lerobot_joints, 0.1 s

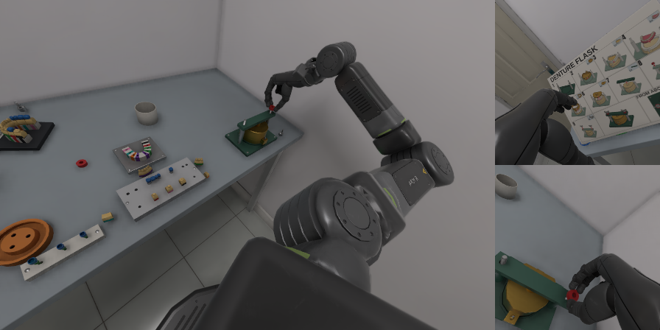R joints 115 123 -80 109 88 -70 3, 301 -621 879, 4 -1 -100, 95 -31 4, 14, tips 15 32 125, 24 60 125, 7 61 126, -10 41 60, -22 40 55. L joints 76 116 -37 141 83 -50 44, 396 362 970, 34 0 -94, -94 0 -34, 96, tips 15 12 123, 21 -106 124, 4 -106 125, -13 -107 122, -28 -104 102. Torso joints 132. Base. Head -60 43. Camera 153 -72 1200, 19 -63 -75, -84 -50 21
{"right_j1.pos": 115.3, "right_j2.pos": 123.1, "right_j3.pos": -80.5, "right_j4.pos": 108.8, "right_j5.pos": 88.1, "right_j6.pos": -70.5, "right_j7.pos": 3.0, "right_grip.pos": 14, "right_thumb_x.pos": 14.8, "right_thumb_y.pos": 31.6, "right_thumb_z.pos": 124.6, "right_index_x.pos": 23.5, "right_index_y.pos": 59.7, "right_index_z.pos": 125.2, "right_middle_x.pos": 6.5, "right_middle_y.pos": 61.4, "right_middle_z.pos": 125.5, "right_ring_x.pos": -9.7, "right_ring_y.pos": 41.0, "right_ring_z.pos": 60.3, "right_little_x.pos": -21.6, "right_little_y.pos": 40.2, "right_little_z.pos": 54.8, "left_j1.pos": 75.8, "left_j2.pos": 115.9, "left_j3.pos": -37.1, "left_j4.pos": 141.1, "left_j5.pos": 82.5, "left_j6.pos": -50.5, "left_j7.pos": 44.2, "left_grip.pos": 100, "left_thumb_x.pos": 15.0, "left_thumb_y.pos": 12.0, "left_thumb_z.pos": 123.1, "left_index_x.pos": 21.1, "left_index_y.pos": -105.6, "left_index_z.pos": 124.2, "left_middle_x.pos": 4.0, "left_middle_y.pos": -106.2, "left_middle_z.pos": 125.3, "left_ring_x.pos": -12.6, "left_ring_y.pos": -106.9, "left_ring_z.pos": 121.5, "left_little_x.pos": -28.1, "left_little_y.pos": -104.4, "left_little_z.pos": 102.2, "t1.pos": 132.5, "forward.pos": 0.0, "left.pos": 0.0, "turn_left.pos": 0.0, "pan.pos": -59.8, "tilt.pos": 42.9}

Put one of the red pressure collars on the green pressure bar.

{"right_j1.pos": 115.2, "right_j2.pos": 123.3, "right_j3.pos": -81.1, "right_j4.pos": 109.3, "right_j5.pos": 87.3, "right_j6.pos": -69.7, "right_j7.pos": 3.1, "right_grip.pos": 0, "right_thumb_x.pos": 15.2, "right_thumb_y.pos": 36.1, "right_thumb_z.pos": 123.4, "right_index_x.pos": 23.0, "right_index_y.pos": 57.1, "right_index_z.pos": 124.4, "right_middle_x.pos": 6.3, "right_middle_y.pos": 59.1, "right_middle_z.pos": 124.4, "right_ring_x.pos": -9.7, "right_ring_y.pos": 40.6, "right_ring_z.pos": 60.4, "right_little_x.pos": -21.4, "right_little_y.pos": 40.2, "right_little_z.pos": 54.8, "left_j1.pos": 75.8, "left_j2.pos": 115.9, "left_j3.pos": -37.1, "left_j4.pos": 141.1, "left_j5.pos": 82.5, "left_j6.pos": -50.5, "left_j7.pos": 44.2, "left_grip.pos": 100, "left_thumb_x.pos": 15.0, "left_thumb_y.pos": 11.9, "left_thumb_z.pos": 123.1, "left_index_x.pos": 21.1, "left_index_y.pos": -105.6, "left_index_z.pos": 124.2, "left_middle_x.pos": 4.0, "left_middle_y.pos": -106.2, "left_middle_z.pos": 125.3, "left_ring_x.pos": -12.6, "left_ring_y.pos": -106.9, "left_ring_z.pos": 121.5, "left_little_x.pos": -28.2, "left_little_y.pos": -104.4, "left_little_z.pos": 102.2, "t1.pos": 132.5, "forward.pos": 0.0, "left.pos": 0.0, "turn_left.pos": 0.0, "pan.pos": -59.8, "tilt.pos": 42.9}
